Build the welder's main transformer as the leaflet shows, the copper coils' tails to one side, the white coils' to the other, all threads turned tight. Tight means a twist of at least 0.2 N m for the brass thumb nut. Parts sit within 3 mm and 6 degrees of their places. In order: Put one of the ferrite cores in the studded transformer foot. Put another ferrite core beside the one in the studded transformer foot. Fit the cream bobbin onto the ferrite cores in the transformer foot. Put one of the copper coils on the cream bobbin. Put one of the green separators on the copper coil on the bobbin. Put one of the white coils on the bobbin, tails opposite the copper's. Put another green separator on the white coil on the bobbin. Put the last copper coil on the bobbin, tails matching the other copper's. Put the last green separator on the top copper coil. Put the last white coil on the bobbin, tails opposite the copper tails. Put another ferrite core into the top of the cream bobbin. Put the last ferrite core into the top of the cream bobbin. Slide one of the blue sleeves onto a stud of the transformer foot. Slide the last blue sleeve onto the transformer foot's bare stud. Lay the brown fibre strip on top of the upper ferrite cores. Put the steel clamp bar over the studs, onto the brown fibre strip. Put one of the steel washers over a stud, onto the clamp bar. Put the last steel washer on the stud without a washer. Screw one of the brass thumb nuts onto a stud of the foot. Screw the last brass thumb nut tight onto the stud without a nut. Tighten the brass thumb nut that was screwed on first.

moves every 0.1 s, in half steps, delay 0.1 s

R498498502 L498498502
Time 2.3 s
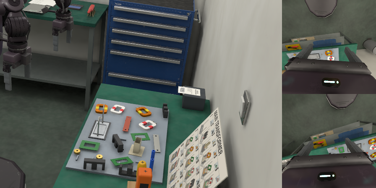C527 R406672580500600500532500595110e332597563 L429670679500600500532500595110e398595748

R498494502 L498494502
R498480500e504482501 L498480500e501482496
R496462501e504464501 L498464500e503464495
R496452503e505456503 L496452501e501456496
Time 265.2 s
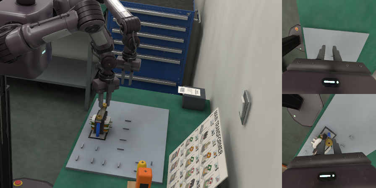C527 R484717634500600500586500551025e466601577 L506709679500600500599500489024e464616734

R498500498500600500500
R498500498500602500500
R498500498500600500500
R498498498500600498500e508528487
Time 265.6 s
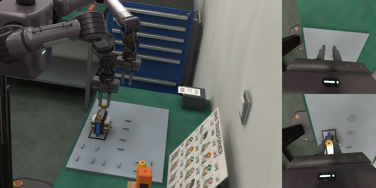C527 R484717634500600500597500476025e469608572 L506709679500600500599500489024e464616734

R498498498500600498500
R498500498500602500500
R498500498502602500500
R498500498502600500500e505526493
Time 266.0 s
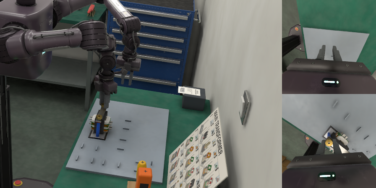C527 R484717634500600499553500415025e471615569 L506709679500600500599500489024e464616734

R498500498500600500500
R498500498500600500500e502514502
R498498498500600500500e501504504
R498500498500600500500e501500504
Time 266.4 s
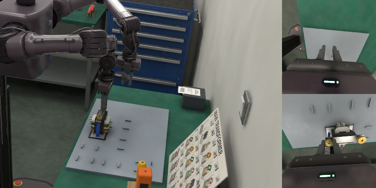C527 R484717634500600500479500402025e472619567 L506709679500600500599500489024e464616734

R498500498500602500500e501502504
R498498498500600500500e502510500
R498498498500600500500e501504504
R498498498500602500500e500502502
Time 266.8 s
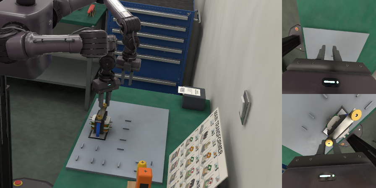C527 R484717634500600500417500445024e472620566 L506709679500600500599500489024e464616734

R498498498500602500500e500500502
R498498498500600500500e500500502
R498498498500600500500e499496508
R498498498500600500500
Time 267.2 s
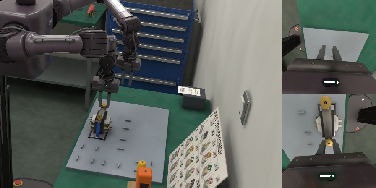C527 R484717634500600500402500519023e472620566 L506709679500600500599500489024e464616734

R498498498500598500500e500500502
R498498498500584500500
R498498498500564500500e502508498
R498498498500538500500
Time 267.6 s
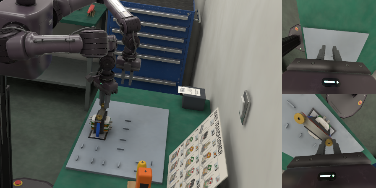C527 R484717634500600500443500582023e472621566 L506709679500600500599500489024e464616734

hold
hold
R498498498500500500510
R498498498500500500509
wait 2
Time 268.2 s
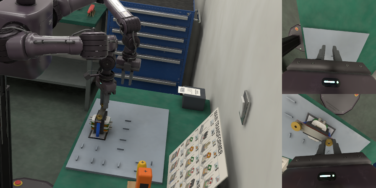C527 R484717634500600500452500588023e472621566 L506709679500600500599500489024e464616734

hold
hold
hold
R498500498500484500500
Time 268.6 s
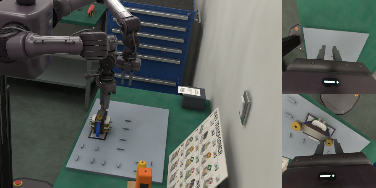C527 R484717634500600500452500588032e472621566 L506709679500600500599500489024e464616734

R498500498500458500500
R498498498500434500500e497480507
R498498498500414500500
R498498498500404500500e494470513
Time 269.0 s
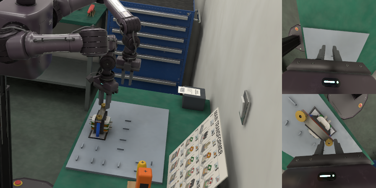C527 R484717634500600500423500563032e472619567 L506709679500600500599500489024e464616734

R496500499500400500500
R496498499500400500500
R498498498500400500500e492470515
R500498498500400500500
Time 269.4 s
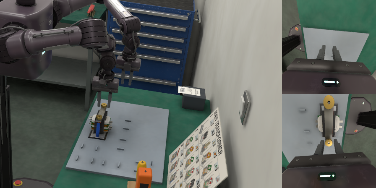C527 R484717634500600500400500492032e471612570 L506709679500600500599500489024e464616734

R498500498500400500500e490470518
R498500498502400500500
R497498496500400500500
R497498496500400500500e485468524
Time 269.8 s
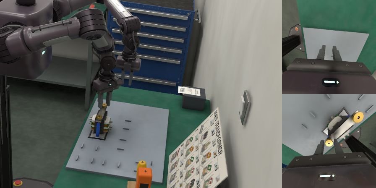C527 R484718634500600500434500425032e468605574 L506709679500600500599500489024e464616734

R498498498500400500500
R498498500500400500500
R498498498502402500500e494488511
R497498496502402500500e500500500
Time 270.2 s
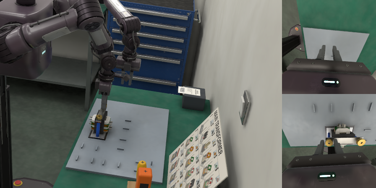C527 R484718634500600499505499400032e465599579 L506709679500600500599500489024e464616734

R498498498500400500500e500502502
R498500498500400500500e502506502
R498498498500400500500e500500502
R498498498500410500500e502504500
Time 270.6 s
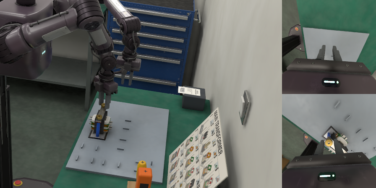C527 R484718634500600500573500431032e465598579 L506709679500600500599500489024e464616734

R498498498500428500500
R498500498502454500500
R498500498502480500500
R498498498500496500500
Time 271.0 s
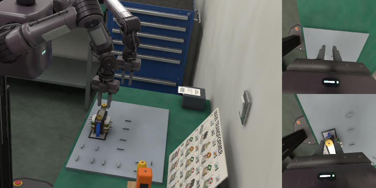C527 R484718634500600500596500472032e464597579 L506709679500600500599500489024e464616734

hold
R498498498500502500468
hold
hold
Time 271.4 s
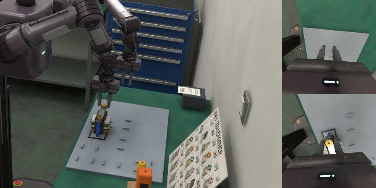C527 R484717634500600500596500472032e464597580 L506709679500600500599500489024e464616734

hold
hold
hold
hold
R498500498500516500500
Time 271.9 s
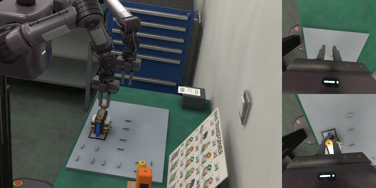C527 R484717634500600500596500472023e464597580 L506709679500600500599500489024e464616734

R498500498500544500500
R498500498500570500500
R498500498500592500500
R498500498500604500500
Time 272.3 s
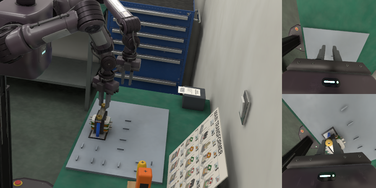C527 R484717634500600500577500437023e466600577 L506709679500600500599500489024e464616734

R498500498500606500500e514532484
R498500498500606500500
R498500498500606500500
R498500498500608500500
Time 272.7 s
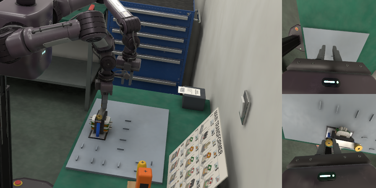C527 R484717634500600500508500400023e469607572 L506709679500600500599500489024e464616734

R498500498500608500500e510532488
R498500498500608500500
R498500498500608500500
R498500498500596500500
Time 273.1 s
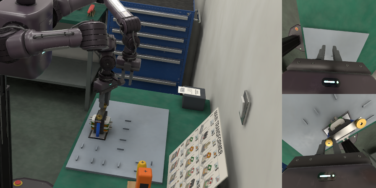C527 R484717634500600500433500426024e471614569 L506709679500600500599500489024e464616734

R498500498500574500500
R498500498500560500500e502512498
R498498498500556500500
R498498498500554500500e501504504
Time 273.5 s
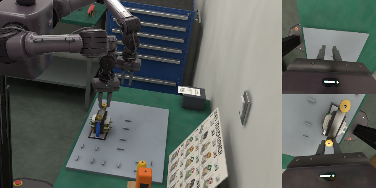C527 R484718634500600500404500472025e472619567 L506709679500600500599500489024e464616734

R498498498500554500500e499492506
R498498500500554500500
R498498498500556500500
R498500498500556500500e500502502
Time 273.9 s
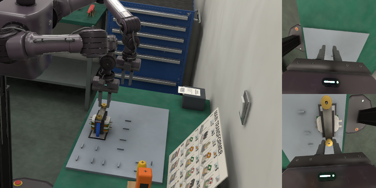C527 R484717634500600500402500518026e472620567 L506709679500600500599500489024e464616734

R498500498500556500500e499490506
R498498498500540498500
R498498498500518498500
hold
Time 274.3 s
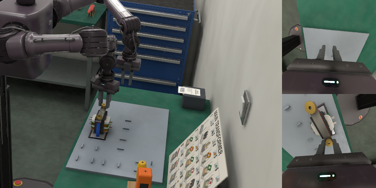C527 R484718634500600500411500545025e472619567 L506709679500600500599500489024e464616734

hold
R498498498502518500500
R498498498502538500500
R498498498500544500500e501502504
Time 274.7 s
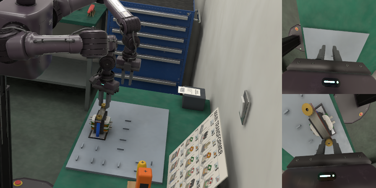C527 R484718634500600500416500555024e472620567 L506709679500600500599500489024e464616734

R498500498500542500500e499490506
R498500498500528500500
hold
hold
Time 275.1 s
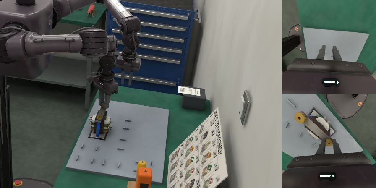C527 R484718634500600500432500573024e472619567 L506709679500600500599500489024e464616734

R498500498500514500500e500500502
R498500498500528500500
R498498498500534500500
R498498498500532500500
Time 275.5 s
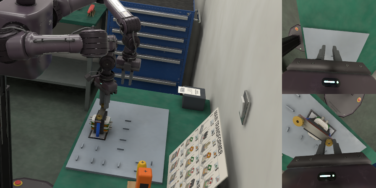C527 R484718634500600500442500581025e472619567 L506709679500600500599500489024e464616734

R498498498500520500500
hold
hold
R498500498502500500511
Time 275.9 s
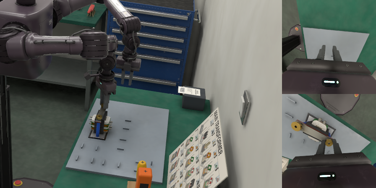C527 R484718634500600500452500588025e472621566 L506709679500600500599500489024e464616734

hold
hold
R498498498500500500500
hold
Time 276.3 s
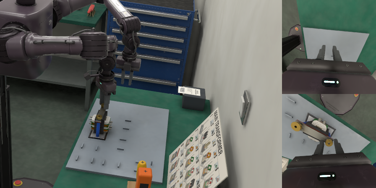C527 R484718634500600500452500588036e472621566 L506709679500600500599500489024e464616734

hold
R498496498
R498476498500498500500
R498456498500494500500
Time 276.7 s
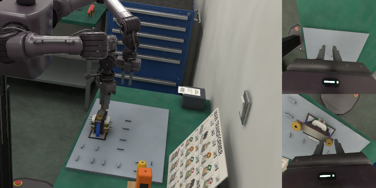C527 R484717634500600500452500588036e472621566 L506709679500600500599500489024e464616734

R497458494500476500500
R497470490500456500500e493470495
R496478486500436500500e491466495
R496484484500418500500e491468493
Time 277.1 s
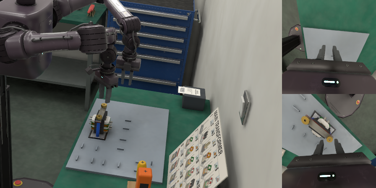C527 R484709633500600500432500573036e471615565 L506709679500600500599500489024e464616734

R495490482500412500500e491472493
R497494482500410500500e489470496
R497498482500410500500
R495498482500410500500
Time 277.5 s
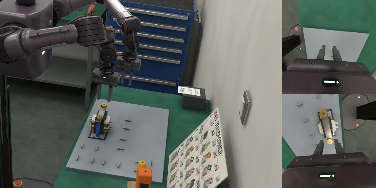C527 R483707629500600500400500505036e468607563 L506709679500600500599500489024e464616734

R495498482500410500500
R495500482502410500500e490476497
R495502482502408500500e488474500
R495500482500408500500e488476502
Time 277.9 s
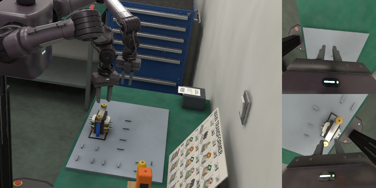C527 R483707625500600500420500440036e466601562 L506709679500600500599500489024e464616734

R495500482500410500500e490478503
R497500482500410498500e488478504
R495502482500410498500e488478504
R495502482500410500500e489478506
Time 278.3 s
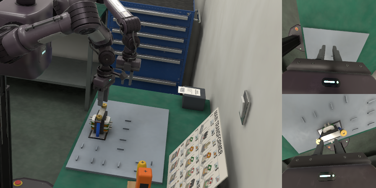C527 R482708622500600500478500403036e463596562 L506709679500600500599500489024e464616734

R495500482500410500500e487476508
R495500482500410500500e487478506
R497500482500410500500e487480506
R497502482500410500500e487480508
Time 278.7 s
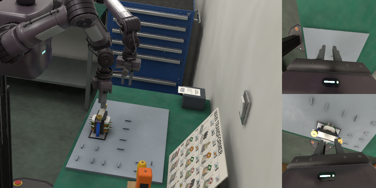C527 R482708619500600500537500407036e460591563 L506709679500600500599500489024e464616734

R495502482500410500500e487480510
R496500484500410500500e489484508
R496500484500408500500e497496494
R495502482500410500500e504506483
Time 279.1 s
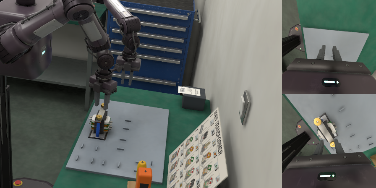C527 R482708615500600500588500453036e457587565 L506709679500600500599500489024e464616734

R497502482500410500500e502506484
R497502482500410500500e503510481
R495502482500410500500e506516475
R495502482500410500500e505512479
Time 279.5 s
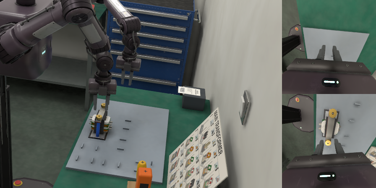C527 R482709612500600500598500521036e457588561 L506709679500600500599500489024e464616734

R495504482500410500500e504510483
R496504484500414500500e501502492
R496504486500430500500
R497504490500450500500
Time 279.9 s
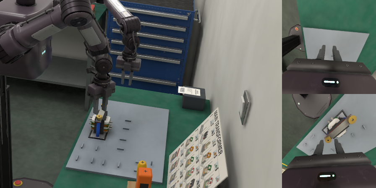C527 R481710608500600500565500576036e457589557 L506709679500600500599500489024e464616734

R497502494500474500500
hold
hold
R498506498500480500500
